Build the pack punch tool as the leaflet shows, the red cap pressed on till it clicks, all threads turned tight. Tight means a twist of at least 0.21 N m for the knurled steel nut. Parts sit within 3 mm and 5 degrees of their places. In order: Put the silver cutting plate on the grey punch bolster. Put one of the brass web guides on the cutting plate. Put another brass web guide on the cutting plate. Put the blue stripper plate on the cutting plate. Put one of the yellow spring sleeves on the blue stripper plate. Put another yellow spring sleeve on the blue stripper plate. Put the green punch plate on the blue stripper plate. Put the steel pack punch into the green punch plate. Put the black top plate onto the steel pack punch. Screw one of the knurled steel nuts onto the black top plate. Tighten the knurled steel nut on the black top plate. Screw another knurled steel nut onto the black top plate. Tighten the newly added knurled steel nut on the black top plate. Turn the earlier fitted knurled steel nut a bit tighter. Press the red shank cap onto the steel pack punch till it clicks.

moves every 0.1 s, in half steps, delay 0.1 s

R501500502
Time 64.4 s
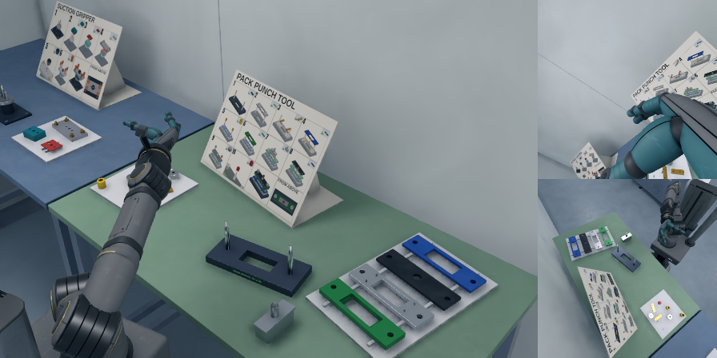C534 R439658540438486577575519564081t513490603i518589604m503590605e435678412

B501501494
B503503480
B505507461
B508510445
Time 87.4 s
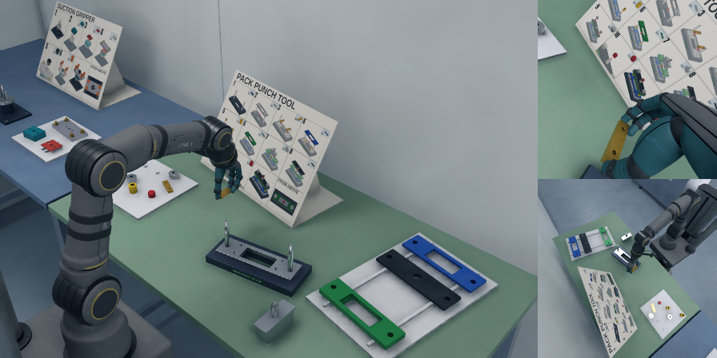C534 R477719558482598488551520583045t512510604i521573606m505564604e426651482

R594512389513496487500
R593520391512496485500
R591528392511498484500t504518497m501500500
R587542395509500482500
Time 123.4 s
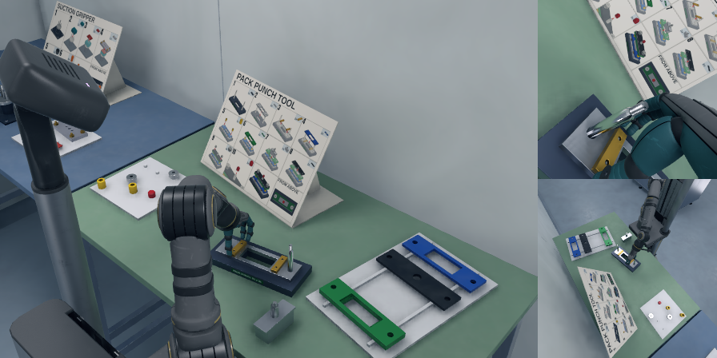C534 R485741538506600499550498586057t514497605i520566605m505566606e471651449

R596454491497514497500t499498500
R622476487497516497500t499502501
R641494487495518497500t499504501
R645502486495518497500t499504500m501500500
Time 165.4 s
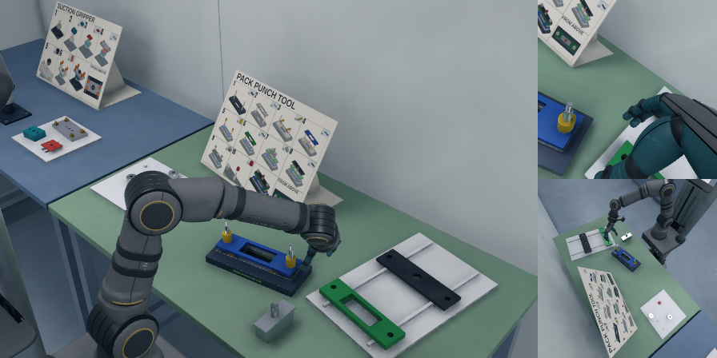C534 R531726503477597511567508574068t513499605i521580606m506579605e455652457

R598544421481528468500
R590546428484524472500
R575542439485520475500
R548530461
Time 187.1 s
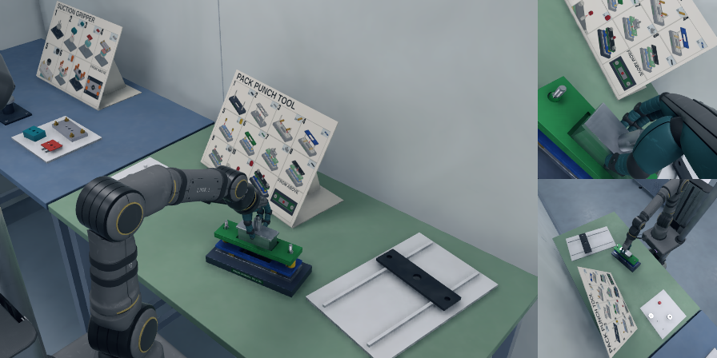C534 R496726530505600496552501585030t512517604i520559606m506559605e440649449

R502514499
R502508499
R500500500
hold
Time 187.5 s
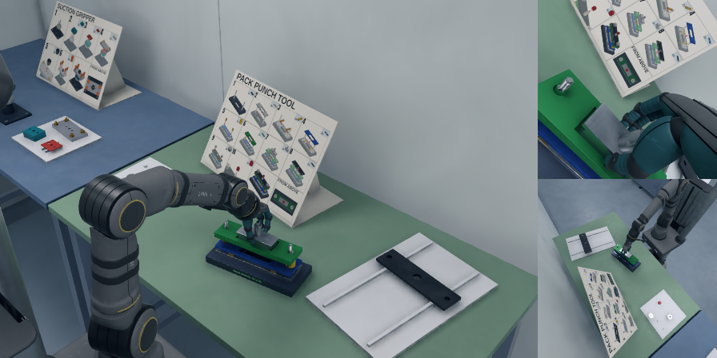C534 R496729530505600496552501585030t513517604i520559606m506559605e441649450

hold
hold
R499502498t502519496i499491498m499492498
Rt500499500i501500500m500499500
R499498498i500501500m500501500
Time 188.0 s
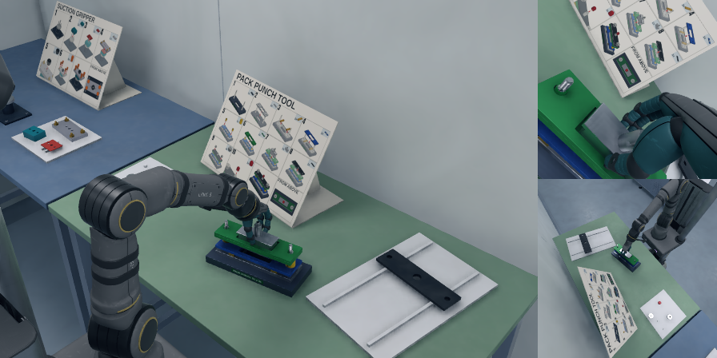C534 R496729530505600496552501585030t512516604i520559605m506560605e441649450

Rt500499500i500502500m500502500
R502498499t500497500i500503500m500503500
Rt500495500i500506500m500506500
Rt500493500i500509500m500510500
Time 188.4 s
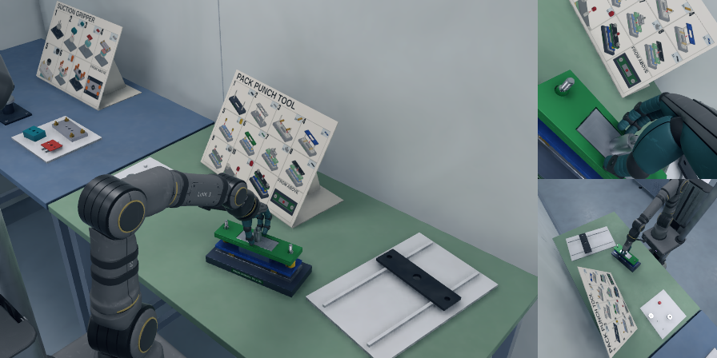C534 R496729530505600496552501585034t512515604i520561605m506561605e441649450

Rm500507500
Rt500497500
hold
R502488499t500496500i500504500m500504500
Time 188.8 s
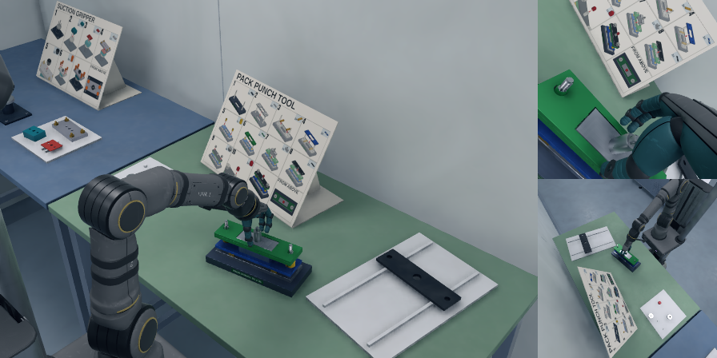C534 R496729530505600496552501585049t512508604i520570606m506570605e441649450

R502470499t500491500i500510500m500510500
R516450499500502500500
R538436494500508500500
R574440488499514498500
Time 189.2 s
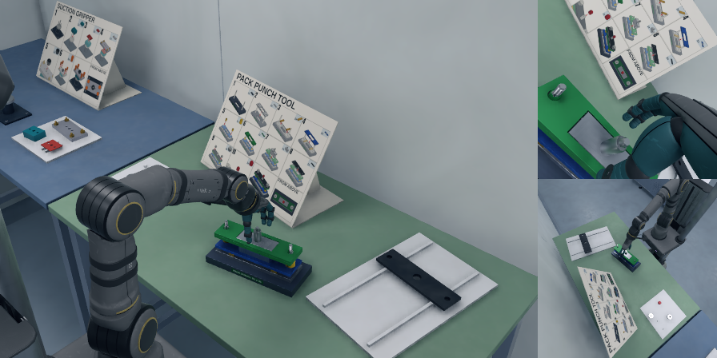C534 R497724529505600496552501585065t512501605i520579606m506579606e440649449

R606460482499518498500
R627484477499520496500
R637500476499522498500
R639510475501520497500
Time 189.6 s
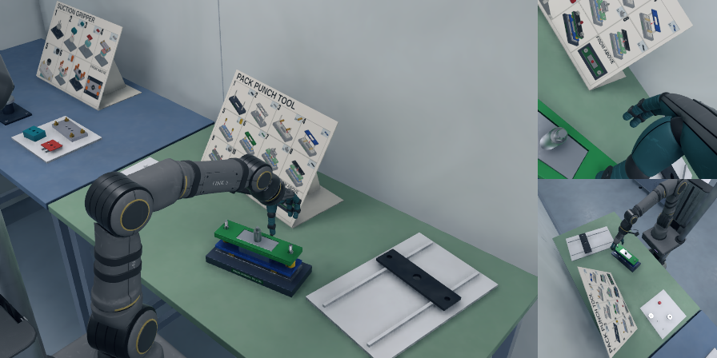C534 R513718527506600495561501580067t512499604i520579606m506579605e443649452

R639516475501520497500
R639520475501518497500
R639524475501516497500
R639526475504514499500e581548553
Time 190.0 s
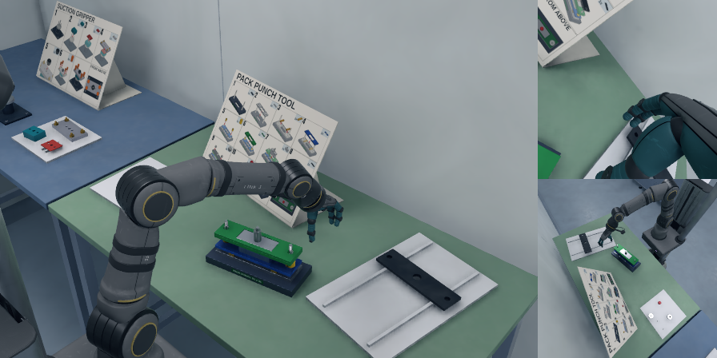C534 R536720523505600494569500572068t512499604i520579606m506580605e452653463

R639530475506514500500
R637532476506512500500
R635536476508512499500
R633542477508512499500
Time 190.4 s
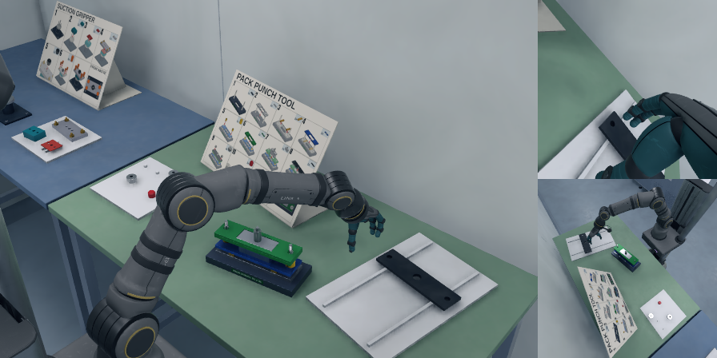C534 R559725519504600496574499567068t512499604i520579606m506580605e466662471

R633548477508512499500
R623550478508510499500
R609548481508508499500
R579538484508506499500
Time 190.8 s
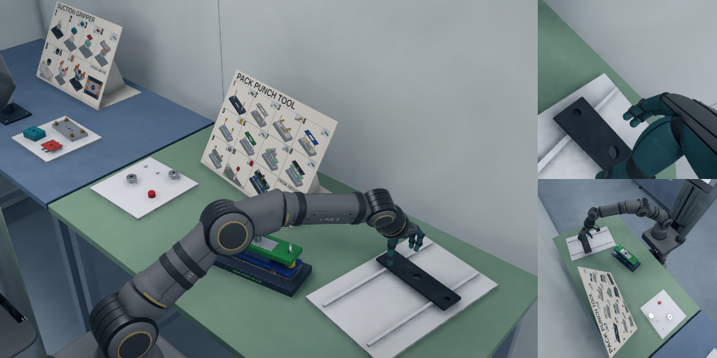C534 R580733515504600500578497562068t512499604i520579606m506580605e484678473

R546522491
hold
R504500501
hold
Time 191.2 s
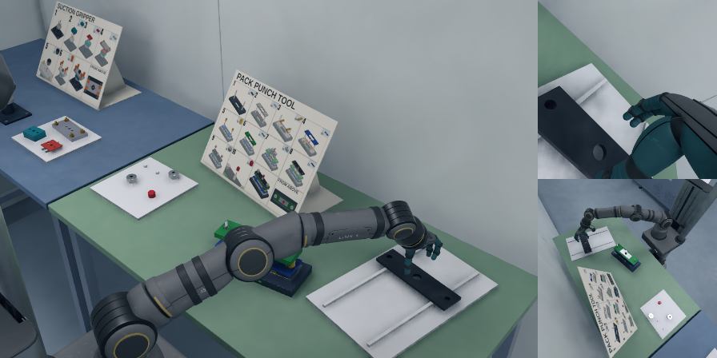C534 R588736514504600503580495560068t512499604i520579606m506580605e493692470

hold
R500516500
R500532500
R500544500
R500542500
